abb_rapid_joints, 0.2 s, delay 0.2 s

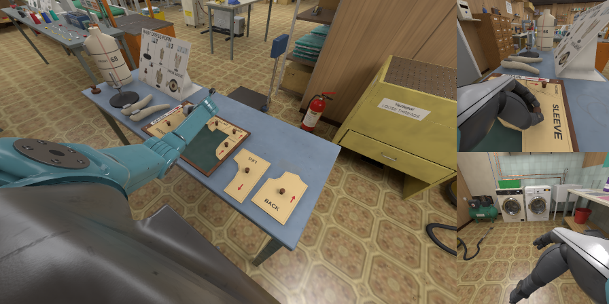R joints -23 0 -18 144 121 97 -58, 294 -311 89, 64 -18 -75, -33 -94 -6, 96, tips 15 -12 123, 21 106 124, 4 106 125. L joints 39 26 -3 58 -24 -75 130, 568 592 36, 56 30 -77, 51 -86 3, 11, tips 15 -32 124, 21 -59 125, 4 -57 125. Torso joints 315. Base. Head 38 50. Camera 126 47 565, 50 39 -77, 61 -79 0
T_ROB_R: MoveAbsJ [-23.0,0.4,-18.2,144.1,120.5,97.4,-58.1], vmax, fine, tool0;
T_ROB_R: g_MoveTo 96.0;
T_ROB_R: Set_thumb [15.0,-12.0,123.1];
T_ROB_R: Set_index [21.2,105.6,124.3];
T_ROB_R: Set_middle [4.0,106.3,125.3];
T_ROB_L: MoveAbsJ [38.7,26.4,-3.5,58.3,-24.3,-74.7,130.0], vmax, fine, tool0;
T_ROB_L: g_MoveTo 10.8;
T_ROB_L: Set_thumb [15.5,-32.5,124.2];
T_ROB_L: Set_index [20.8,-59.4,125.4];
T_ROB_L: Set_middle [4.1,-57.1,125.4];
Set_torso [314.5];
Set_base [0.0,0.0,0.0];
Set_head [37.7,50.4];

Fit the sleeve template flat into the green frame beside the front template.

T_ROB_R: MoveAbsJ [-22.9,0.3,-18.3,144.1,120.5,97.4,-58.1], vmax, fine, tool0;
T_ROB_L: MoveAbsJ [40.1,26.7,-2.5,56.1,-22.1,-73.7,128.2], vmax, fine, tool0;
T_ROB_L: g_MoveTo 0.0;
T_ROB_L: Set_thumb [16.6,-38.1,122.7];
T_ROB_L: Set_index [21.1,-54.2,123.5];
T_ROB_L: Set_middle [4.3,-55.4,124.4];
